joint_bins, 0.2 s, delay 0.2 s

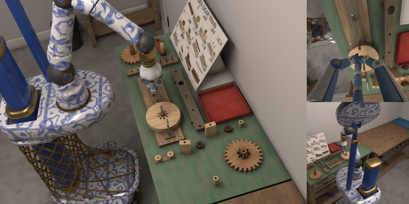R joints -34 17 -49 119 16 51 7, 424 -61 990, -1 0 -100, 85 -53 -1, 2, tips 0 -9 147, 6 4 146, -9 6 147. Torso joints 543. Base. Camera 488 -1097 2092, -5 66 -75, 99 -8 -13

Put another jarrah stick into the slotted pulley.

142 144 133 121 142 123 130 0 128 128 128 128 128 128 128 128 128 128 128 128 128
